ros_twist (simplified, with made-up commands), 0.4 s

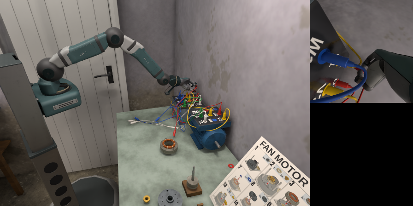R 766 -346 162, 41 -79 -46, 91 39 14, 0, tips 19 37 105, 18 57 107, 7 45 63. Base. Camera -112 -967 657, 56 67 -49, 75 -66 -3

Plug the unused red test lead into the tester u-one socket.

twist: {linear: {x: -0.003, y: 0.006, z: -0.043}, angular: {x: -0.19, y: 0.16, z: 0.10}}
gripper: {position: 0.000}
thumb: {thumb_x: -0.003, thumb_y: 0.000, thumb_z: 0.002}
index: {index_x: 0.000, index_y: 0.000, index_z: 0.000}
middle: {middle_x: 0.000, middle_y: 0.000, middle_z: 0.000}
cmd_vel: {linear: {x: 0.000, y: 0.000}, angular: {z: 0.000}}
